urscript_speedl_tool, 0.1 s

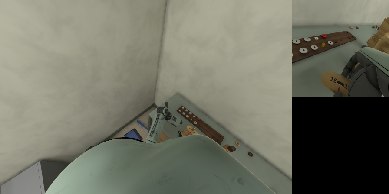R 260 878 358, 7 98 17, 92 0 -39, 22, tips 22 28 129, 23 84 130, 8 54 76, -14 51 68. Base. Head -40 54. Camera 951, 0 80 59, 100 0 0

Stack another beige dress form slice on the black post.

speedl(in_tool([-0.007, 0.014, -0.011, 0.01, 0.00, -0.09]), a=5)
rq_move(240)
set_thumb([0.000, 0.000, 0.000])
set_index([0.000, 0.000, 0.000])
set_middle([0.000, 0.000, 0.000])
set_ring([0.000, 0.000, 0.000])
set_base([0.000, 0.000, 0.00])
set_head([0.00, 0.00])
